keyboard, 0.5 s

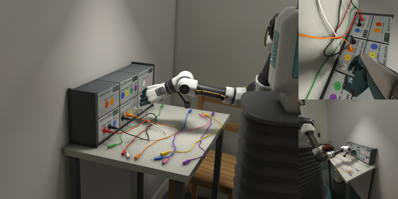R -4 541 1653, -48 56 67, -78 7 -62, 7, tips 17 31 106, 18 63 108, 6 44 74, -10 40 66, -22 39 60. Base. Camera 621, 1 30 95, 100 -2 0

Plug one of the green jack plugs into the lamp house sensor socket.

> d43 f12 w105 k2 e19 j2
